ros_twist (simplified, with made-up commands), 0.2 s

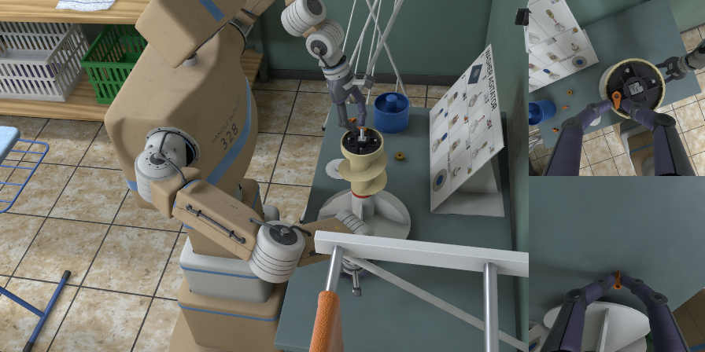R 402 -170 21, -6 30 -95, -98 -19 0, 5, tips 0 -10 147, 0 11 148. L 391 36 349, 30 -9 -95, -31 -95 -1, 14, tips 0 15 146, 0 -15 147. Base. Camera 542 -1032 1325, -25 65 -72, 97 23 -13

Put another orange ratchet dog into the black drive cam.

right_twist: {linear: {x: -0.002, y: 0.000, z: 0.004}, angular: {x: 0.00, y: 0.00, z: 0.00}}
right_gripper: {position: 0.000}
right_thumb: {thumb_x: 0.000, thumb_y: 0.022, thumb_z: -0.009}
right_index: {index_x: 0.000, index_y: -0.028, index_z: -0.013}
left_twist: {linear: {x: 0.001, y: -0.002, z: 0.005}, angular: {x: 0.00, y: 0.00, z: 0.00}}
left_gripper: {position: 0.014}
left_thumb: {thumb_x: 0.000, thumb_y: 0.000, thumb_z: 0.000}
left_index: {index_x: 0.000, index_y: 0.000, index_z: 0.000}
cmd_vel: {linear: {x: 0.000, y: 0.000}, angular: {z: 0.00}}
